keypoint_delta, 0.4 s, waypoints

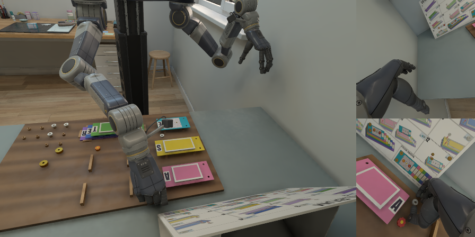R -19 500 281, 12 99 6, 46 0 -89, 14, tips 18 26 106, 17 67 108, 6 43 74, -10 40 66, -22 39 59. L 332 279 746, 3 100 -3, -56 4 83, 96, tips 15 12 123, 21 -106 124, 4 -106 125, -13 -107 122, -28 -104 102. Base. Camera 1311, 5 62 79, 100 -8 0

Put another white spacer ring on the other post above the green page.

R500506500501501496497501504t500502500i501498500m500500500r500500500l500500500 L500500500t500500500 B500500500
